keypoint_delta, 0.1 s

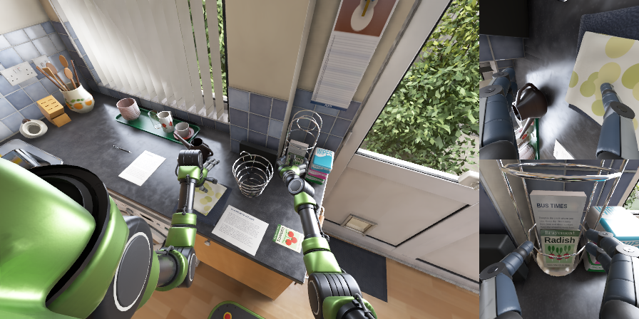R 255 728 626, 41 33 85, 91 -12 -40, 81, tips 0 -50 145, 12 48 146, -12 49 146. L -138 777 570, 28 75 60, -31 66 -68, 126, tips 0 75 145, 12 -74 147, -12 -74 147. Camera 857, 0 76 65, 100 0 0

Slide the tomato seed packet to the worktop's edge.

R494490480505499499497500502t500501500i500500500m500500500 L500500500t500500500
